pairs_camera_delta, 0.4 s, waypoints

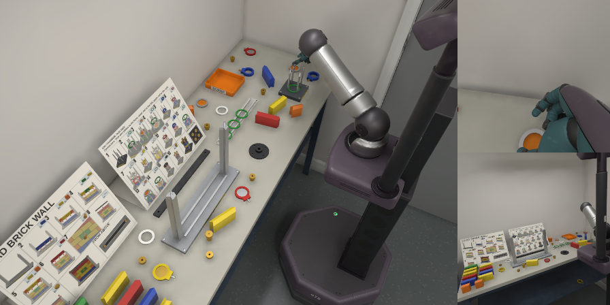R 335 -457 1967, -63 20 75, 47 -67 57, 32, tips 15 14 125, 15 79 125, 6 44 74, -10 40 66, -22 39 60. Base. Camera 1258, 0 -65 -76

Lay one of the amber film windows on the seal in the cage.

position x=+1 y=+30 z=+35 rotation rx=+0.0 ry=-0.1 rz=-0.1 thumb thumb_x=+0 thumb_y=+0 thumb_z=+0 index index_x=+0 index_y=+0 index_z=+0 middle middle_x=+0 middle_y=+0 middle_z=+0 ring ring_x=+0 ring_y=+0 ring_z=+0 little little_x=+0 little_y=-1 little_z=-1 | base forward=+0 left=+0 turn_left=+0.0
